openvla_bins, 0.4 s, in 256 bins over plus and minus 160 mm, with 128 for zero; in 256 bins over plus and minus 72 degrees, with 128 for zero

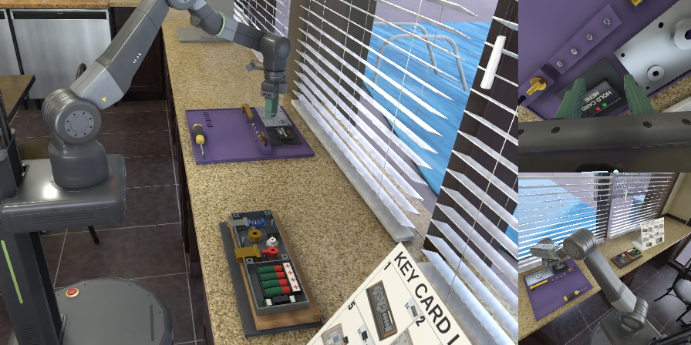R 42 -204 1510, -5 86 50, 36 -45 81, 48. Base. Camera 1544, 5 -86 -51

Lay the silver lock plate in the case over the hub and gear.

129 96 189 129 117 121 112 128 128 128
